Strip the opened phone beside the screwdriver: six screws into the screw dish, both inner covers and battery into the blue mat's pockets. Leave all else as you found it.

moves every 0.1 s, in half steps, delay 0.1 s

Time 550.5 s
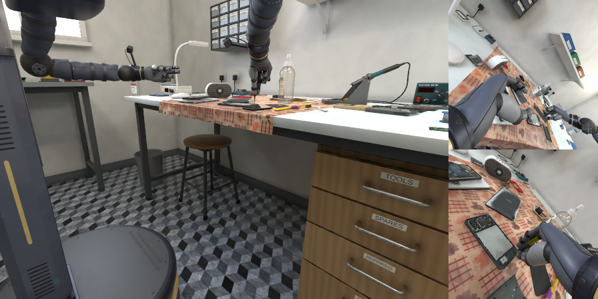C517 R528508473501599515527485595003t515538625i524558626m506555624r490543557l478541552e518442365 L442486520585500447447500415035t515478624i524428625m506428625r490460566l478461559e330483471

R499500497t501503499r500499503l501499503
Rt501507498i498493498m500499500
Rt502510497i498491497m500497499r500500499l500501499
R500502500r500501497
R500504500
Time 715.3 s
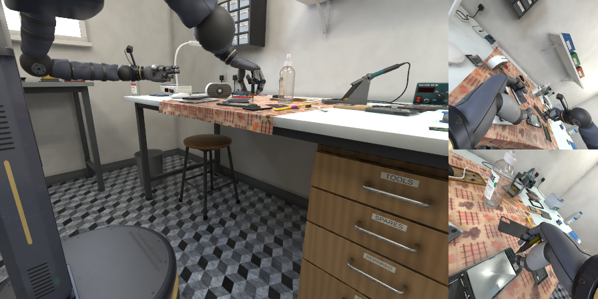C517 R525508473517598501598483491023t515528624i524565625m506566625r490540566l479539559e493471394 L441486519585500447447500415035t515478624i524428625m506428625r490460566l478461559e330483471

hold
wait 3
Rt500504500i499495500m501495500
hold
Rt500504500i500495500m500495500
Rt500504500i500495500m500494500
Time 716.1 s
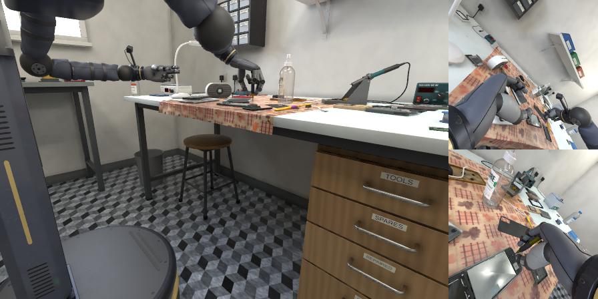C517 R525508473517598501598483490015t515531624i523561625m507562625r490540566l479539559e493470394 L441486520585500447447500415035t515478624i524428625m506428625r490460566l478461559e330483471

Ri500495500m500495500
Rt500504500m500496500
Rt500504500i500499499m500499499
Rt500502500i500497499m500497499
Rt501508497i499494498m499494497r500500498l500500498
Rt502515494i498490497m499491496r500500497
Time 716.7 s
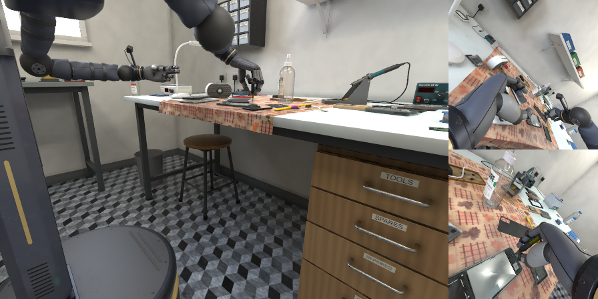C517 R525508473517598501598483490007t515536625i524558625m507558626r490540566l479539559e493470394 L441486520585500447447500415035t515478624i524428625m506428625r490460566l478461559e330483471

Rt502517493i498490496m499490495l501500497
Rt502517493i498489496m500490496r500500497
R500518496499496502500r500500497l501501497
R500518496499492502500
R500518496499486502500r500500497l500500498
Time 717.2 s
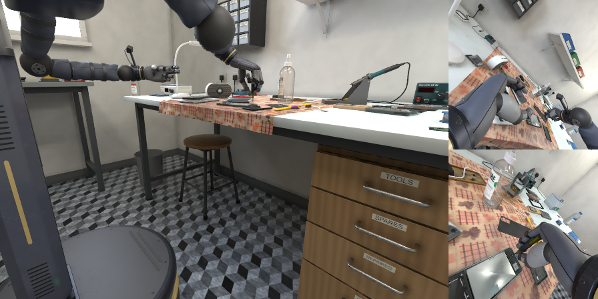C517 R525508473518598501598482492003t516537623i525555625m507555625r491540561l479540555e493471394 L441486520585500447447500415035t515478624i524428625m506428625r490460566l478461559e330483471

R499518497499482502500t501517494m499492496l500500498
R499518497498478503500t501516494i497491497r500501497l500500498
R500518496498474503500i497492497l500501498
R500518496499468502500t501514495m499493497
R499518494499464502500r499501499l500501499
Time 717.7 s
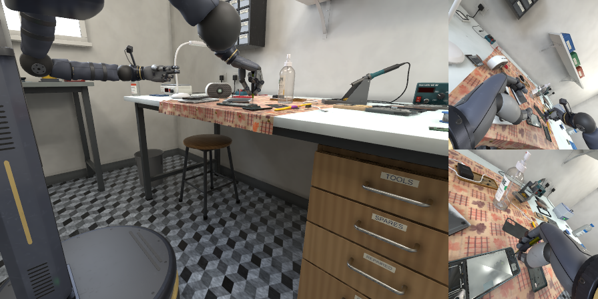C517 R525508473517598505598482512003t516537624i524556626m506555625r491541558l479540552e496470388 L441486520585500447447500415035t515478624i524428625m506428625r490460566l478461559e330483471

R500518493498462503500t501513495i498492497m500494497r499501499l500501499
R502518494498460503500m500494497e526486452
R502518494497458501500r500501499e526482452
R502518494497456501500
R502518494498456503500t501516494i498491496m499493496r500501499
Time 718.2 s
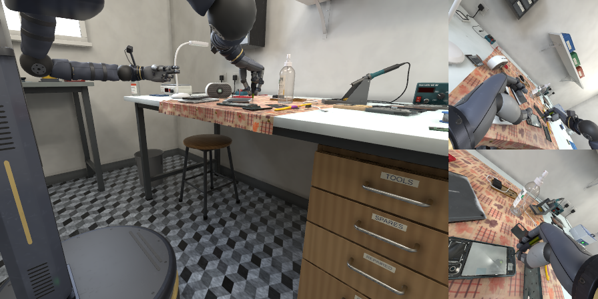C517 R525508473515598510586482548004t516537624i524556626m506555625r490542556l478541551e502467376 L441486520585500447447500415035t515478624i524428625m506428625r490460566l478461559e330483471

R502518494498458503500i498490496
R502518494499458502500
R502518494499458502500t501517494
R503518492496458502500
R503518495496458502500
